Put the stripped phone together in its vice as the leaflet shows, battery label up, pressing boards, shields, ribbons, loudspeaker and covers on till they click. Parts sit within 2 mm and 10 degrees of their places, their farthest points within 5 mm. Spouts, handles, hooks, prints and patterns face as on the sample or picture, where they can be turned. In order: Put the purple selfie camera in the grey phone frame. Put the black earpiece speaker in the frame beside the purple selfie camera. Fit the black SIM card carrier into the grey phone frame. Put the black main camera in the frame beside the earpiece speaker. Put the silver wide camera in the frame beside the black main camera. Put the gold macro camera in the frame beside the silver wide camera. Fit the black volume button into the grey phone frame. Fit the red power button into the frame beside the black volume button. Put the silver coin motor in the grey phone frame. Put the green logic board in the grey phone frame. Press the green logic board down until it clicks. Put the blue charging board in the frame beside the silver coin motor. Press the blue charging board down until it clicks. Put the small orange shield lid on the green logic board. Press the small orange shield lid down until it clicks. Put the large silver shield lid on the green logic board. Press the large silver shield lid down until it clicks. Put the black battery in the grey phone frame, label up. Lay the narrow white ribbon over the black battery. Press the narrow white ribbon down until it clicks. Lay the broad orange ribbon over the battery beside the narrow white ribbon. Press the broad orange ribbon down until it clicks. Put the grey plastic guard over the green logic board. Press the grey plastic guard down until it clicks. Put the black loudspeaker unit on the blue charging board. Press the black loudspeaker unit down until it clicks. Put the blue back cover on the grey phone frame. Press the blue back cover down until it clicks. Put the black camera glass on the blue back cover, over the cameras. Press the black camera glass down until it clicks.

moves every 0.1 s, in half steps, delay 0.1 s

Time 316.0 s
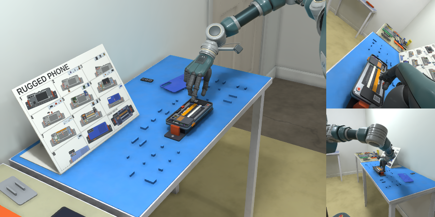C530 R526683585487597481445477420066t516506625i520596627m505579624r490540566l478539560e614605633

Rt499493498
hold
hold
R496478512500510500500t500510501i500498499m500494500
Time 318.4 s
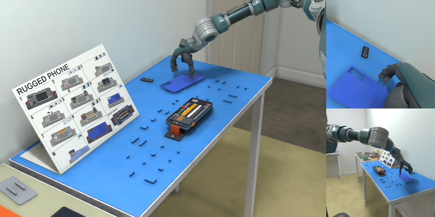C530 R514689641498600500432499573076t515501624i524593625m506593625r490540566l479539560e609609632

hold
hold
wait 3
R502498499
hold
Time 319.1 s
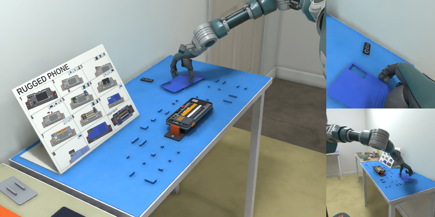C530 R514693642499600500432499573076t515501624i524593625m506593625r490540566l479539560e608610632

hold
hold
R502506499500500503500
R500512500
R503516500501498502500e493496500
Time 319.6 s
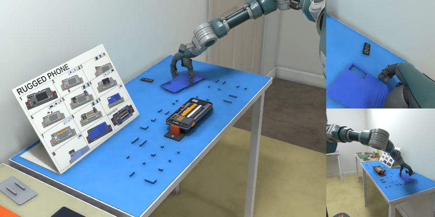C530 R514693642498600500432499573076t515501624i524593625m506593625r490540566l479539560e608610632

R500514497e494500499
Re497500500
R503506498
R502504499
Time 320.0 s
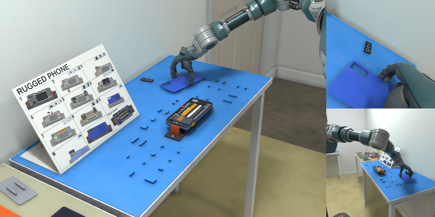C530 R514695642497600500431498572076t515501624i524593625m506593625r490540566l479539560e607610632

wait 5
Ri500499500m501500500
hold
hold
Rt500506500i500495500m500495500
hold
Ri500495500
R502506499t500506500i500495500m500495500
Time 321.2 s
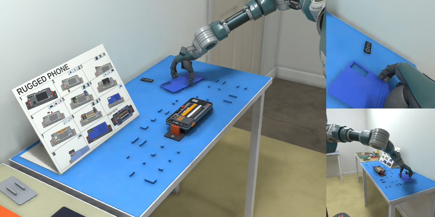C530 R514695642497600500431498573072t515503624i524589625m507591625r490540566l479539560e607610632

Rt500506500i500495500m499500500
Rt500506500i500499500
Rt500506500
Rt500507500
Ri500499500
Rt500502500
Rt500508500i500496500m500496500r500500499l500500499
Rt501515500i500492500m500493500r500500497l501500497
Rt501520499i500490500m500490500
Rr500500497l501501497
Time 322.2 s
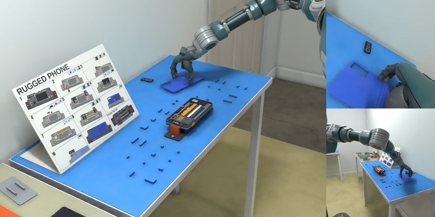C530 R514695642497600500431498572068t515506624i524588625m506591625r490540565l479539558e607610632

Ri499490500r500500497l501501497
hold
Rr500500497l500500498
hold
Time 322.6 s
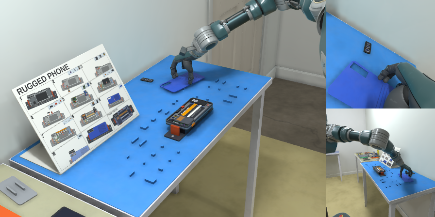C530 R514695642497600500431498573068t515506624i524587625m506590625r490540560l479540554e607610632

Rr500501497l500500498
R502490496
R503462493
R503434483498498501500r500501499l500501499
R506420467
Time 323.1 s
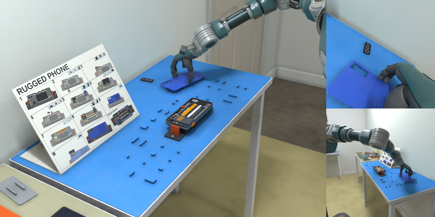C530 R514692642497600500431498572067t514506624i524588625m506590626r490541558l479540552e608609632

R506432442500494500500
R506460418500492500500r499501499l500501499
R507486402499490498500
R505498396499490498500
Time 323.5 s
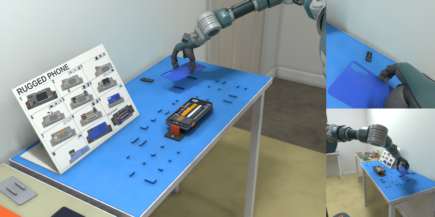C530 R515679631497600500429498570067t514506624i524588625m506590626r490542557l478541551e612605632

R504500394500490500500
R506502393500490500500
R507502395500490500500
R505500396499490498500e457516491
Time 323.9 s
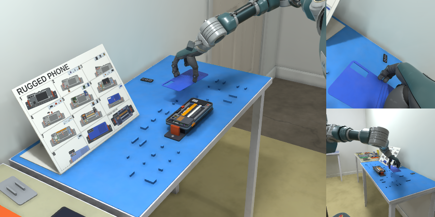C530 R516678609497600500424498565067t514506624i524588625m506590626r490542556l478541551e608608632

R504500394499490498500
R504500394500490500500
R507504395500490500500
R506506398500490500500
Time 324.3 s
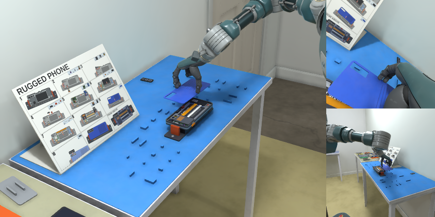C530 R517678587497600499419498559067t514506624i524588625m506590626r490542556l478541551e598613630

R505518413
R504534436500496500500
R502536464e472518485
R502520486
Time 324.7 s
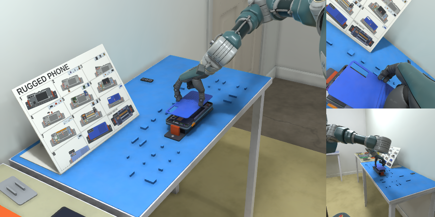C530 R518681569497600499416498555067t514506624i524588625m506590626r490542556l478541551e587620624

hold
hold
R499502498502500499500
R499504498503502498500
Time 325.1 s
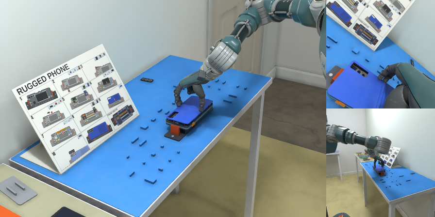C530 R518684568497600499416498555067t514506624i524588625m506590626r490542556l478541551e585621624

R499506498
R502506499
R502506499
R502506499
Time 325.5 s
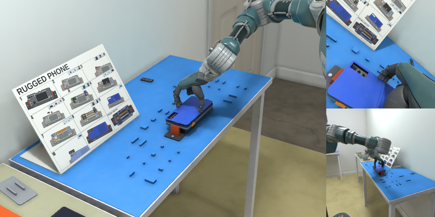C530 R517685568498600501417498555067t514506624i524588625m506590626r490542556l478541551e584622623

hold
hold
Rm500491499r500501500
Rt501514500i500495500m500494499r500500501l500499501
Rt501502501i500501501m500500499r500499503l501499503
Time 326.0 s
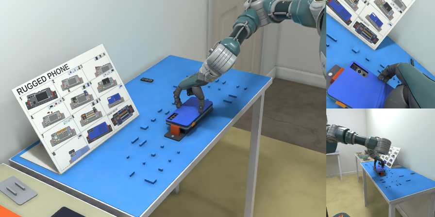C530 R517685568498600501417498555067t514506624i524587625m506590626r490542556l478541551e584622623

Rt501494500i500506500m500504500r500498508l501498507
Rt501492500i500507500m500504500r500499505l501499505
Rt501492499i500507499
Rt500494500i500502500r500500502l500500502
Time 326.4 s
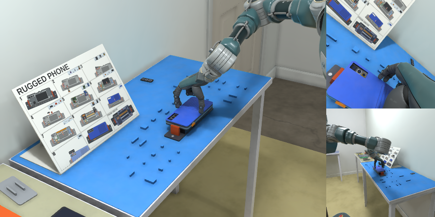C530 R517685568498600501417498555075t515503625i524592626m506593625r490541563l479539557e584622623

Rt500496499
Rt500499500r500500502
Rt500502500r500500502l501500501
R502498496
R502486496501500502500
